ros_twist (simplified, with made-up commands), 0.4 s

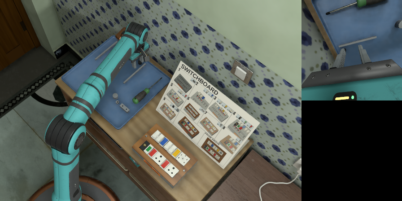R 788 116 89, -1 0 -100, -99 17 1, 40. Camera 33 -493 1500, 39 27 -88, 58 -82 0

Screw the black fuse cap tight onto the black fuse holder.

twist: {linear: {x: 0.053, y: 0.026, z: -0.073}, angular: {x: -0.01, y: -0.01, z: 0.01}}
gripper: {position: 0.040}
